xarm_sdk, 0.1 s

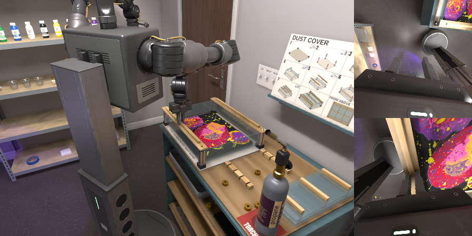R 333 -111 983, 0 0 -100, 87 -49 0, 11. L 452 301 1304, 0 0 -100, -60 -80 0, 50. Base. Camera -517 -740 1588, 70 54 -48, 60 -80 -3
right.set_servo_cartesian([333.3, -110.6, 982.6, -179.9, 0.1, 60.7])
right.set_gripper_position(86)
left.set_servo_cartesian([451.6, 300.9, 1304.0, 180.0, 0.0, -36.7])
left.set_gripper_position(386)
base.move(0.0, 0.0, 0.0)

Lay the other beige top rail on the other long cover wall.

right.set_servo_cartesian([333.4, -110.5, 974.5, -179.9, -0.1, 60.5])
right.set_gripper_position(48)
